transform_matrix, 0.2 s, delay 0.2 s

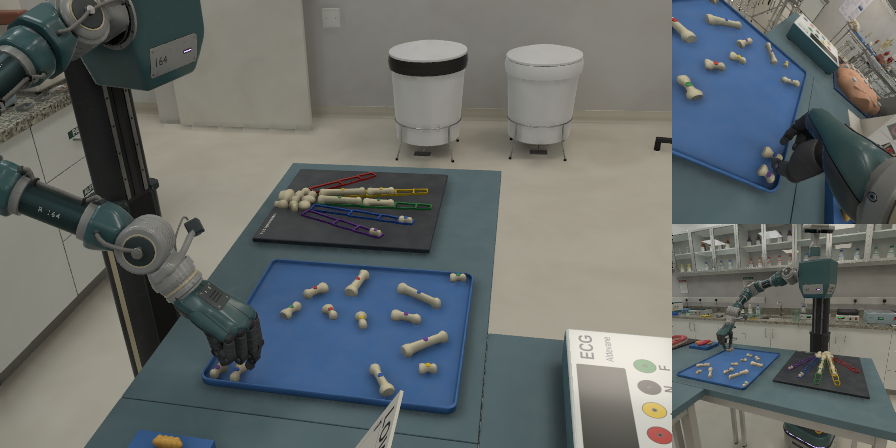R 478 -361 37, -1 0 -100, 98 21 -1, 13, tips 15 27 125, 15 67 126, 6 43 74, -10 40 66, -21 39 59. Base. Camera 1037 -984 687, -45 76 -47, 87 48 -6
matrix: -0.206 0.979 -0.010 0.478 0.979 0.206 0.003 -0.361 0.005 -0.009 -1.000 0.037; gripper: 0.013; thumb: 0.015 0.027 0.125; index: 0.015 0.067 0.126; middle: 0.006 0.043 0.074; ring: -0.010 0.040 0.066; little: -0.021 0.039 0.059
base: 0.000 0.000 0.000

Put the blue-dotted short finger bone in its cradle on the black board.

matrix: -0.206 0.979 -0.010 0.479 0.979 0.206 0.003 -0.361 0.005 -0.010 -1.000 0.019; gripper: 0.007; thumb: 0.015 0.032 0.124; index: 0.015 0.063 0.125; little: -0.021 0.039 0.060
